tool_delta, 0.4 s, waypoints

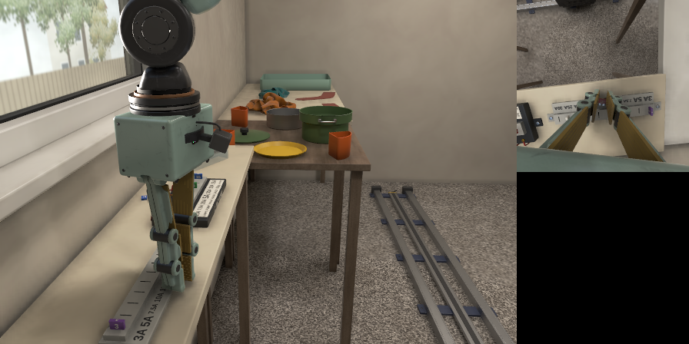R -123 345 555, -1 100 0, -33 0 -94, 18. Camera 376, 0 33 95, 100 1 0

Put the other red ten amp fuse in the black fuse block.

R500500501500500499493
